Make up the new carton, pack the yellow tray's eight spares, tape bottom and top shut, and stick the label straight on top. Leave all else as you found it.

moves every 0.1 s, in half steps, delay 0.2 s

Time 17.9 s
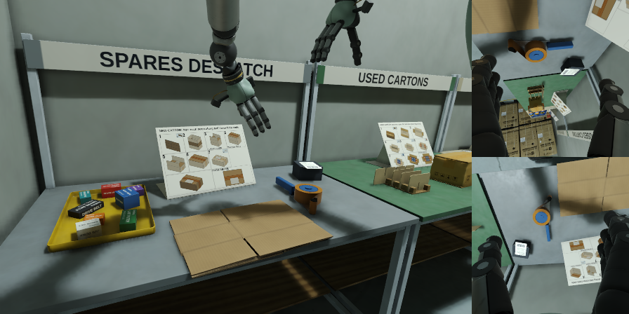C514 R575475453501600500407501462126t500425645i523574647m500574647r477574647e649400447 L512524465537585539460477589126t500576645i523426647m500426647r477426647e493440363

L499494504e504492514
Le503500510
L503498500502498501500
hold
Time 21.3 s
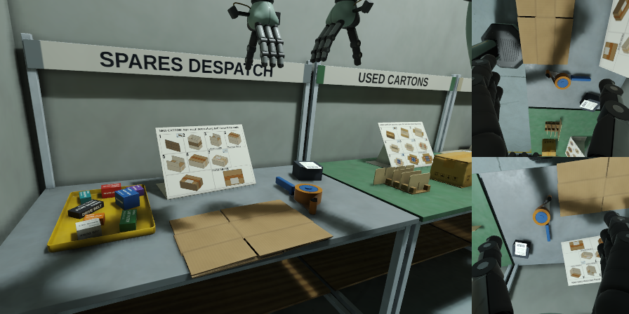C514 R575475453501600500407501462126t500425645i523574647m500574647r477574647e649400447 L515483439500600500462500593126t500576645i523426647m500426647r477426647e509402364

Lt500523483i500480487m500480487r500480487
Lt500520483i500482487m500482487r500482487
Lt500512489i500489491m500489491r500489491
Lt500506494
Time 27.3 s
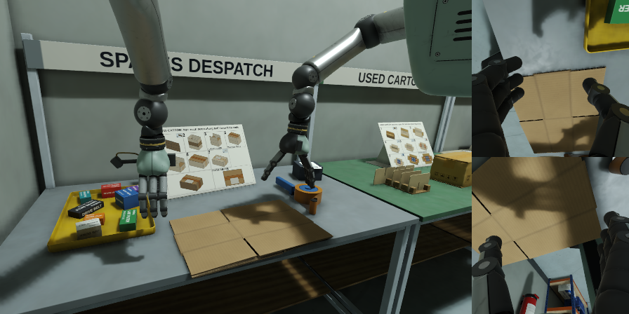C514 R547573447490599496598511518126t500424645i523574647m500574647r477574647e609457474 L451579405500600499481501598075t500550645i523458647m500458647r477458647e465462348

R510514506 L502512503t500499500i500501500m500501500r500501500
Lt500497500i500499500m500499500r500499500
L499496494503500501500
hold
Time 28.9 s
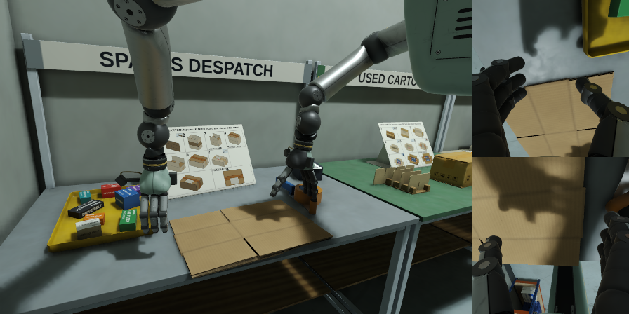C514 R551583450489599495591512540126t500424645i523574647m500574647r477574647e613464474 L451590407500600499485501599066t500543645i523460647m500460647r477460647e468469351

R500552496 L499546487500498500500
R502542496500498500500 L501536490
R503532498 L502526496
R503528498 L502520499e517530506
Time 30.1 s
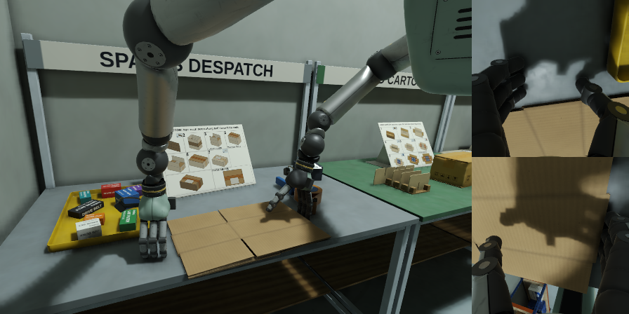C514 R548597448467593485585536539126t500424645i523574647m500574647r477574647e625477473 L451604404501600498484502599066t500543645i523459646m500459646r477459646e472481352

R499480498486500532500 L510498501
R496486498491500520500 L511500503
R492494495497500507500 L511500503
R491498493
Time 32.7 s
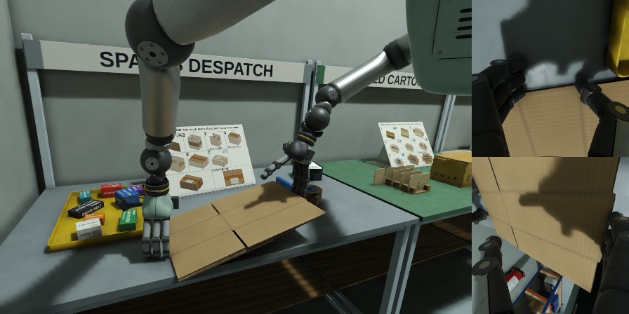C514 R538569444461590482582543538126t500424645i523578645m500579645r477579644e625463476 L452604404499600498483501598065t500542645i523459646m500459646r477458646e472481352

R412452455506500490500i500484506m500484507r500483507 L519500508502502496500r500503500
R402460449503498493500i500480508m500479509r500478509 L522498510507504484500r500503501
R412474455502498492500i500490504m500490504r500490504 L506496499512502477500t500503500r500503501
R419476458502500496500i500503499m500502499r500503499 L494490494515500475500t500501500r500501500
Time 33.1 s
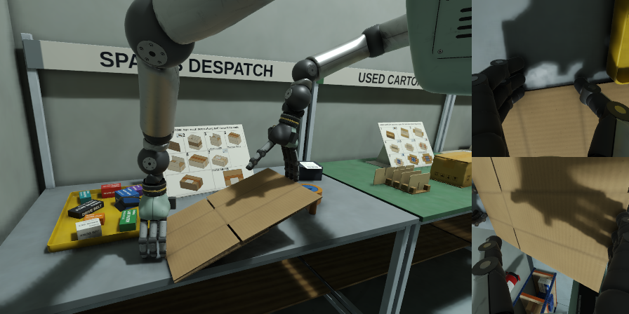C514 R523558436472595488586530540126t500424645i523573647m500573647r477573647e601456472 L454604405502600499483501599065t500542645i523459646m500459646r477459646e472481352

R425482461i500506498m500507498r500507498 L496490493513500476500t500499500i500500501r500499500
R455490476i500505498m500506498r500506498 L500494496509502483500t500499500
Ri500503499
Rr500502499
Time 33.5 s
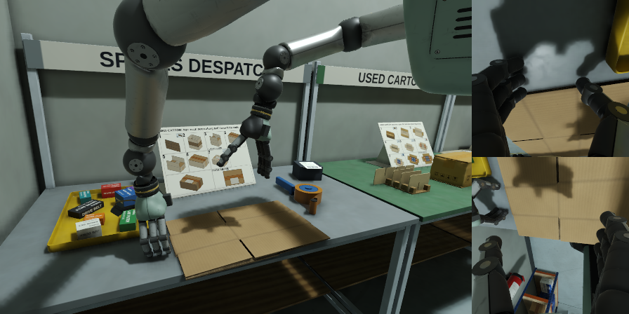C514 R505554428475596489587527541126t500424645i523572648m500572648r477572648e585455465 L453603405520598508483496598066t500543645i523459646m500459646r477460647e471482349

Rr500501499 Li500500501
hold
hold
R540520516499500503500e531506517 L503500493499498505500
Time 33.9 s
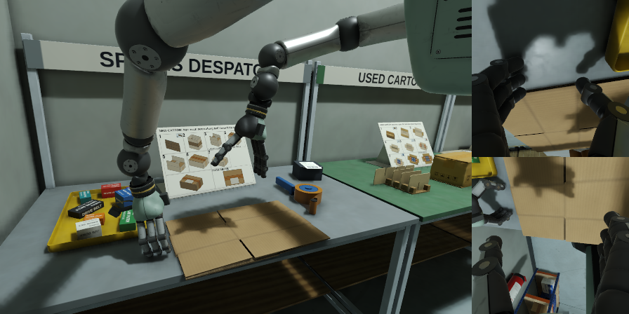C514 R505554428475596489587527541126t500424645i523574647m500574647r477574647e585455465 L453602405521597508483495599066t500543645i523459647m500459646r477459647e471482349

R579542534 L504500491496498509500
R596552543498500504500 L504498491496500512500
R596552543496500505500 L506498494494500513500
R595552541499500505500 L504496495494498513500
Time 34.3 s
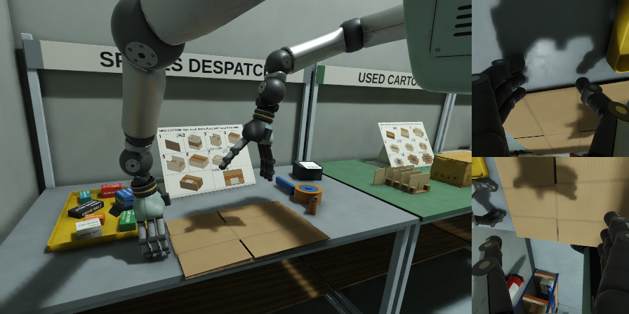C514 R515560433474596488587529540126t500424645i523574647m500574647r477574647e598458471 L453603404516598506483497598066t500543645i523460647m500459646r477459647e470481348

R594550540500500504500 L503496493496500512500
R593550538499500503500 L502496492496500512500i500500499
R587550537498500504500 L502496492496500512500
R570550531 L503496493496498509500
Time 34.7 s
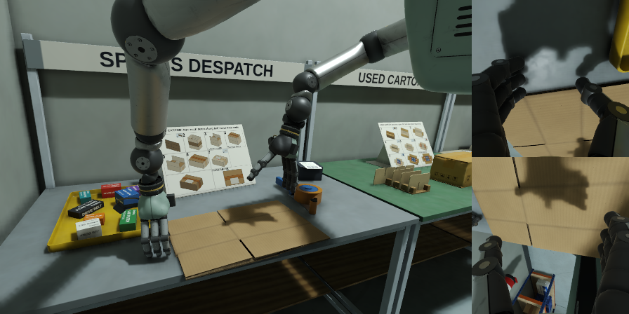C514 R536571442471595487586532540126t500424645i523574647m500574647r477574647e619464475 L453602403507600502483499599066t500543645i523459647m500459646r477459647e470479348

R549550520499500503500 L502498496497498507500
R524548509 L503500498498500504500
R507548503e484524496
R497548499
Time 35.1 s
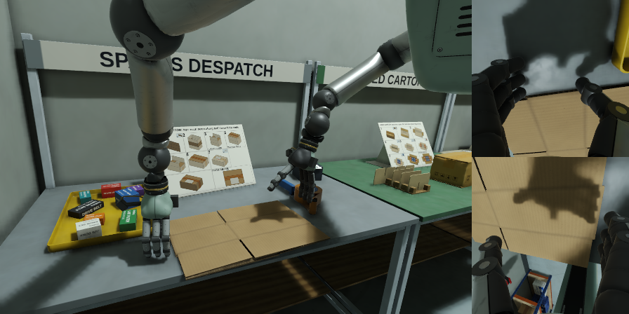C514 R549583448469594486585534540126t500424645i523574647m500574647r477574647e629469475 L453602402500600499482501598066t500543645i523460646m500459646r477459647e470478349

R498544497
R501524497
R503508498
hold
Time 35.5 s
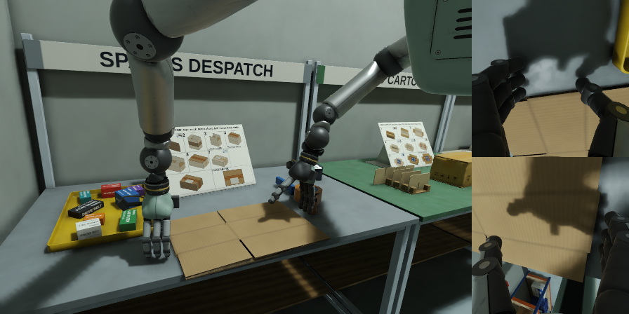C514 R549593448469594485585534540126t500424645i523574647m500574647r477574647e626474474 L453602402500600499483501598066t500543645i523460646m500459646r477459647e469479349

hold
hold
hold
L501498497
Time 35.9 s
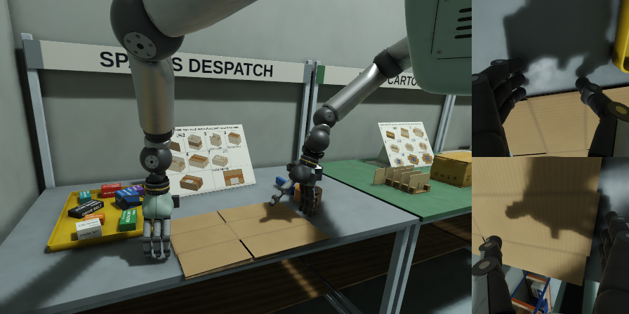C514 R549593448469594486585534540126t500424645i523574647m500574647r477574647e626474474 L453602402500600499483501598066t500543645i523460646m500459646r477459647e470479349

L500498496
R501498497
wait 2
R501506497 L502502499
R501516497 L502506499
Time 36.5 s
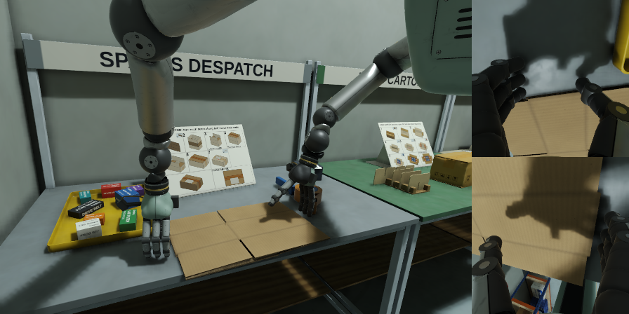C514 R549593448469594486585534540126t500424645i523574647m500574647r477574647e626474474 L453602402500600499483501598066t500543645i523460646m500459646r477459647e469479349

R501522497 L503510498
R501520497 L503508498
L501504497
L501500497
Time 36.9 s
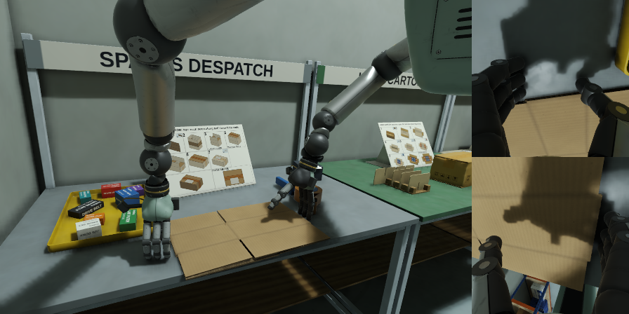C514 R549598448469594486585534540126t500424645i523574647m500574647r477574647e624477473 L453604402500600499483501598066t500543645i523460646m500459646r477459647e470480350

hold
hold
R503494501496498512500 L503500501
R505486501488498523500 L505500501
R507482503487500529500m500499500 L507500500
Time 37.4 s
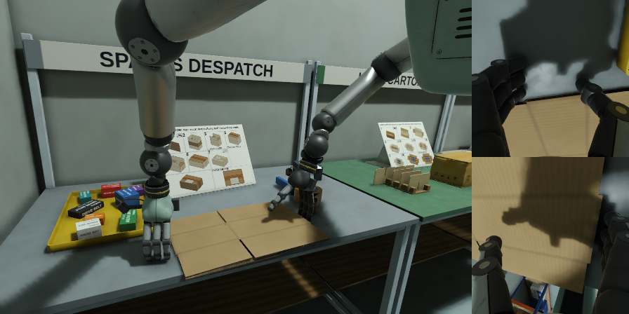C514 R549597448468594485585535540126t500424645i523574647m500574647r477574646e626477473 L453604402501600499483501598066t500543645i523460646m500459646r477459647e471480350

R504482500489500528500 L510500501
R499488498491500520500 L510500501r500501500
R492494495494500510500 L508500502
R489494493497500507500 L508500502
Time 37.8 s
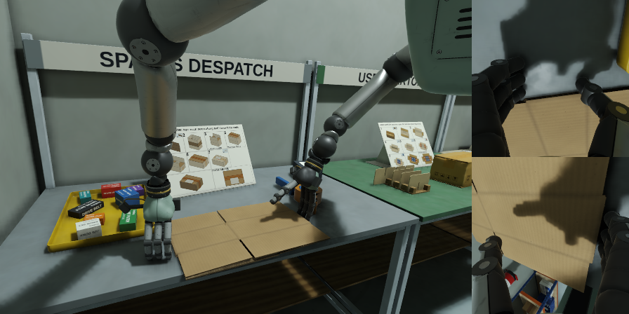C514 R550594448452585477577553536126t500424645i523574647m500574647r477574646e637478472 L455604403500600499483502598066t500543645i523459646m500459646r477458647e471480350

R490496492499500505500 L507500500
R495498496
hold
Rr500498501 L505500501
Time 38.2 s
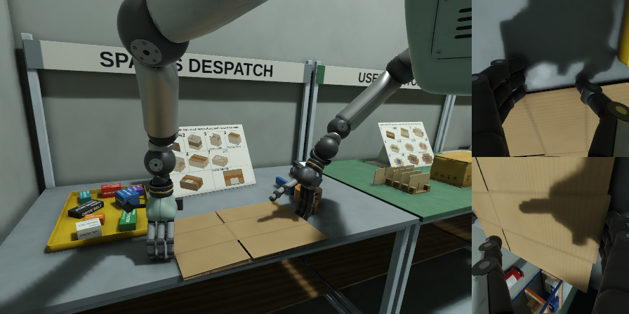C514 R548594447449582476574557535126t500424645i523575646m500575646r477575646e637478472 L455604403500600499483501598066t500543645i523459646m500459646r477459646e471480350

R498498497i500498501 Lr500501500
Ri500497501m500498501
R495498496r500497501 Lr500502500
R494498494m500497501
Ri500496501
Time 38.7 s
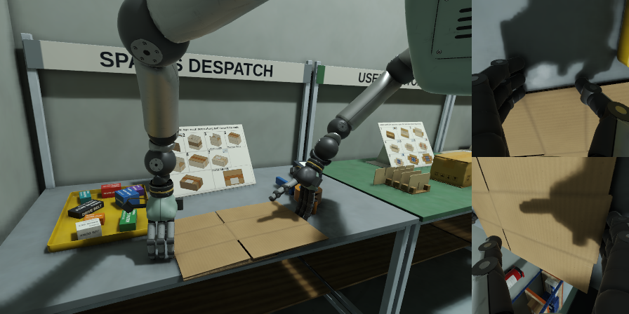C514 R548593447449582476574557535126t500424645i523576646m500576646r477576646e637478472 L455604403500600499482501598065t500542645i523459646m500459646r477458646e471480351

Rm500496502r500496502
R495498496
Ri500495502m500495502r500495502 Lr500503500
R495496496m500495502
R494484494m500495502
R491468493i500495502m500495502r500495502
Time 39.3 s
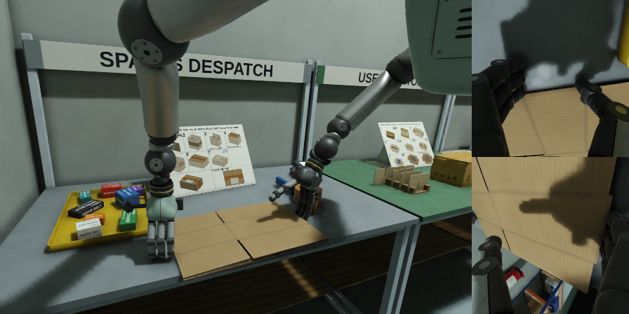C514 R547594447449583476575556535126t500424645i523575646m500575646r477575646e636478472 L455604403500600499482501598065t500542645i523459646m500459646r477458646e471480351

R491454493
R491450493i500494503m500494502r500494502 Lt500501500
R492466495
Lt500501501
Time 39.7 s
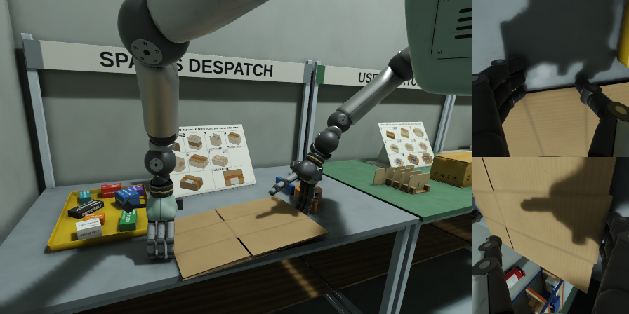C514 R547586446449583476575556535126t500424645i523575646m500575646r477575646e639474473 L455604403500600499482501598065t500542645i523459646m500459646r477459646e471480350

Ri500494502 L507500500r500503501
Rm500495502
R491494493 Lt500502500
R488480491500500500500r500495502 Lr500503500
R482464490502500496500e481480507
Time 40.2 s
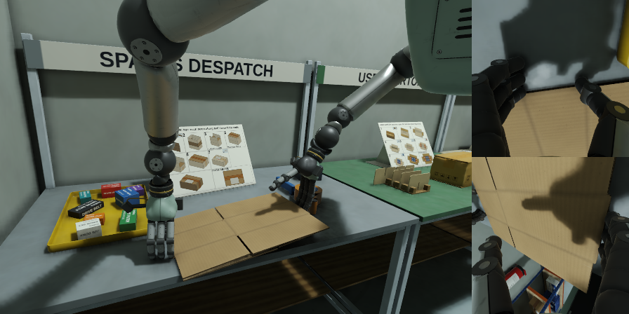C514 R547584447449583476575556535126t500424645i523574647m500574646r477574646e640473473 L455604403500600499482501598065t500542645i523459646m500459646r477459647e471480350

R479460489504500495500e477472509
R478462487502500496500m500494502e478480506
R477464486501498495500
R476466487502498496500i500493503r500493503 Lr500502500
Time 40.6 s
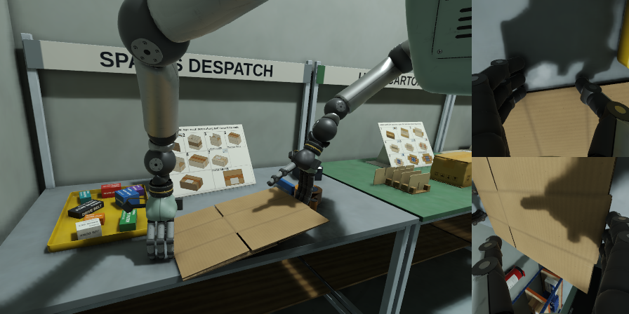C514 R545578446454586479578551536126t500424645i523575646m500575646r477575646e637468475 L455604403500600498482502598066t500543645i523459646m500459646r477460647e471480350

R479478489m500493503
Ri500491503m500492503
Rm500491504r500491504
Ri500490504m500490504r500490504
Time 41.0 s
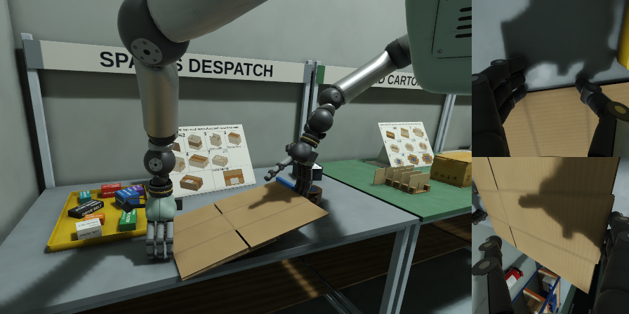C514 R543574445457588480580547538126t500424645i523577645m500577646r477577646e634466475 L455604403500600498482502598066t500543645i523459646m500459646r477460647e471480350

Ri500489504m500489504r500489504
R495500496497500507500r500489503 Lr500501499
R502506499496500509500i500489504m500489504r500489503
R504508500i500489504m500489504r500490503 Lt500501499
R504506500497500507500r500491503
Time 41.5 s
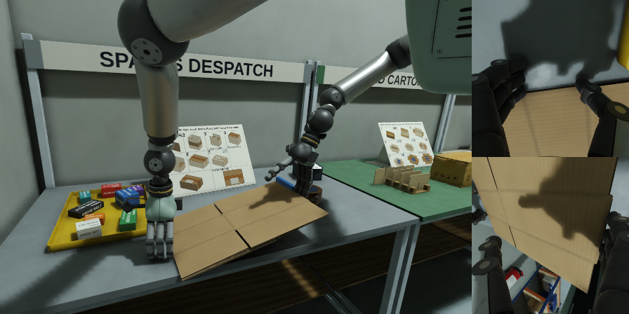C514 R544575445456587479579549537126t500424645i523574647m500574647r477574647e636467475 L455604403500600498482501598066t500543645i523459646m500459646r477459646e471480350

R502504499497500507500 Lr500501500
R502504499i500494502m500494502r500494502
R501500497499500505500r500495501 Lm500500501r500501501
R498498497i500496501m500496501r500497501
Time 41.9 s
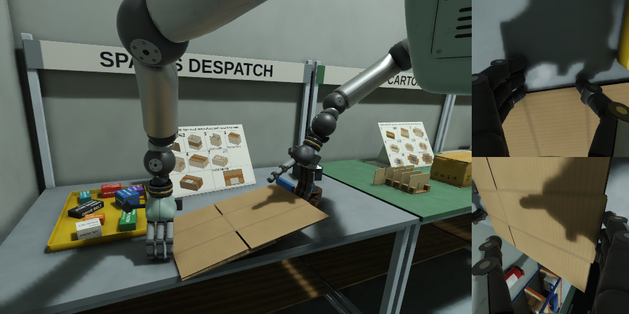C514 R546576446454586478578551537126t500424645i523570648m500570648r477570648e638468475 L455604403500600498482501598066t500543644i523459646m500459646r477459646e471480350

Ri500497501m500497501 Lt500501501
Ri500498500m500498500r500499501
Ri500498500m500498500 Lm500499500
R499498498i500499500m500499500r500499500 Lr500502500
R502498499 Lt500502500
R504498500i500499501m500499501r500499501
